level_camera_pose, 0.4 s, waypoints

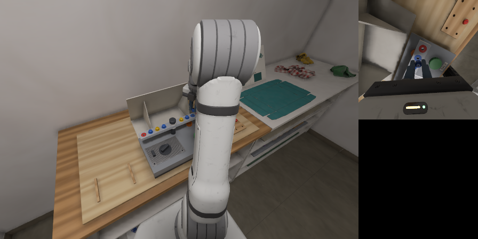R 74 472 581, 0 100 1, 86 1 -51, 17. Base. Camera 660, 0 69 73, 100 0 0
R519618395500600501586501449017 B500500500

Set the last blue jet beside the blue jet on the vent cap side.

R518621395500600501586501449008
